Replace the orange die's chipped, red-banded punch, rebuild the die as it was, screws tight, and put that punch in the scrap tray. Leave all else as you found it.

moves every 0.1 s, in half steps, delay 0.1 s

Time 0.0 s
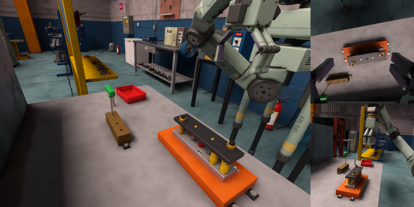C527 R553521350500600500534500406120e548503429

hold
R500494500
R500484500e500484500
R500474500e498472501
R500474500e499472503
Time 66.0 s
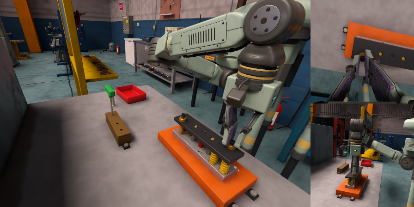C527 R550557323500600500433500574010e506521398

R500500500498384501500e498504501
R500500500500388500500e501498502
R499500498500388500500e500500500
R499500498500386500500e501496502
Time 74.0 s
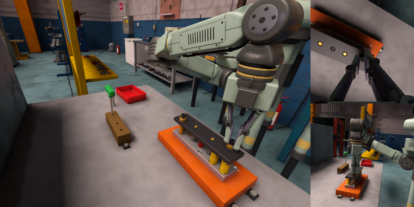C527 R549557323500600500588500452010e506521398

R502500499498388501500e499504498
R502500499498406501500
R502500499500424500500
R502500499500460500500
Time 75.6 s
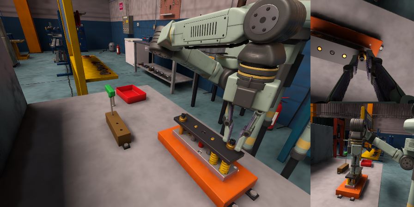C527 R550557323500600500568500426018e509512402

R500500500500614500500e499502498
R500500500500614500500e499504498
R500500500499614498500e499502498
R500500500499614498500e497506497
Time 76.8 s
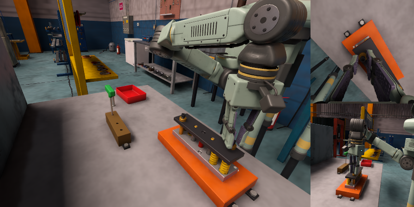C527 R550557323500600500402500519018e509512402

R499500498499612498500e497506499
R500500500500614500500e503496501
R500500500500612500500e500500500
R500500500500614500500e500500500
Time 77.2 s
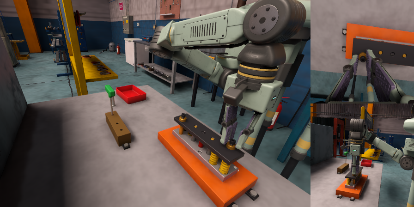C527 R550557323500600500449500586018e509512402

R500500500502612499500e499504498
R500500500502614499500e506486504
R500500500500608500500e501496502
R498500501500588500500
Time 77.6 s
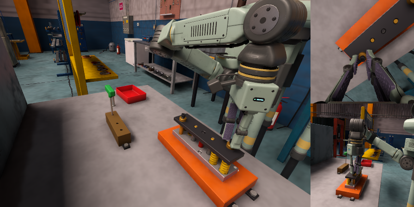C527 R550557323500600500529500596018e509512402

R500500500499562498500e501494504
R500500500500534500500
hold
hold
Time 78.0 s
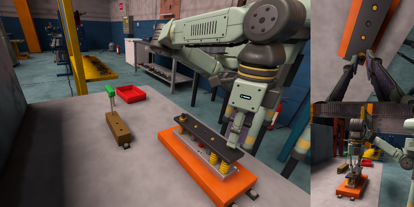C527 R550557323500600500563500578018e509511402

hold
R500500500500474500482
R500500500500446500500
R500500500500416500500
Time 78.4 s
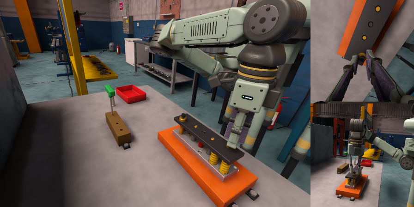C527 R550557323500600500552500585016e509511402

R500500500500398500500e488542483
R500500500500390500500
R502500499500388500500
R502500499498386501500e496512495
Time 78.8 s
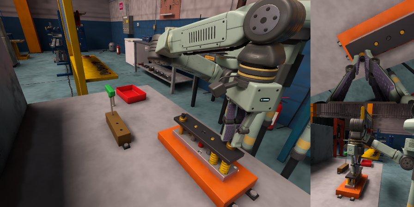C527 R550557323500600500481500598011e507519399

R500500500498388501500e498504501
R500500500500390500500e501496502
R500500500500388500500e500500500
R500500500500388500500e501498502
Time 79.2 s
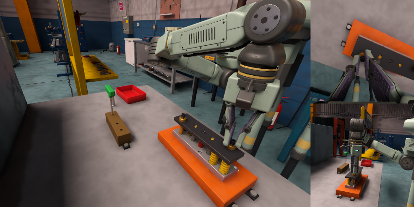C527 R550557323500600500415500552010e506521398

R500500500498384501500e500502500
R500500500498386501500e501498502
R500500500500388500500e499502498
R499500498500386500500e500498500
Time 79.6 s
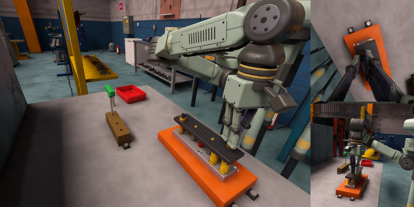C527 R550557323500600500404500472010e506521398

R499500498500386500500
R499498498500386500500e500500500
R499496498500386500500e500500500
R502496499498388501500e501492504
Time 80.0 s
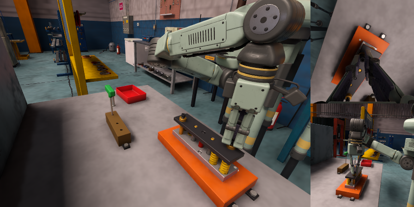C527 R550557323500600500456500410010e506521398

R501496497498386501500e500502500
R501496497500388500500e503494501
R501496497500386500500e501502496
R502496499498388501500e501494502
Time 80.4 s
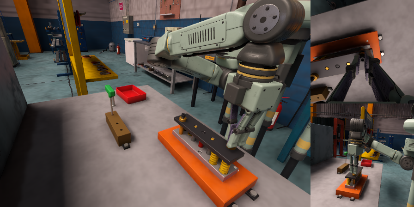C527 R550557323500600500538500408010e506521398

R502496499498388501500e500500500
R502496499500388500500e503494501
R501496497500386500500e501502496
R502498499500388500500e498512492
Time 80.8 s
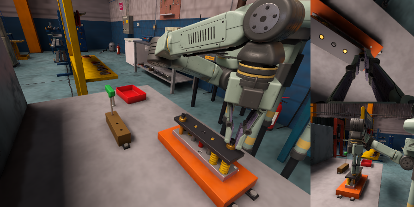C527 R550556323500600500594500466010e506521398

R500500500500396500500e499504498
R500500500500432500500
R500500500500476500500
hold
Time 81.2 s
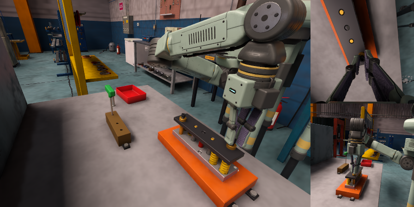C527 R550556323500600500597500526011e506522397

R500500500500500500500
R500500500500498500511
R500500500500484500500
R500500500500472500500
